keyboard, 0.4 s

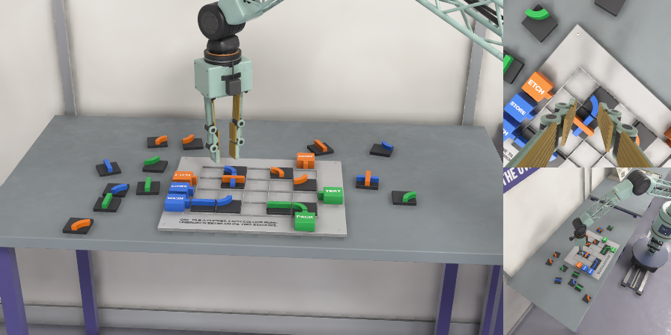R -68 841 1753, 0 100 -1, 86 0 50, 40. Base. Camera 926, 0 45 89, 100 0 0

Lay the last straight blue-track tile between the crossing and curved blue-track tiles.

> a16 w30 e7 x13
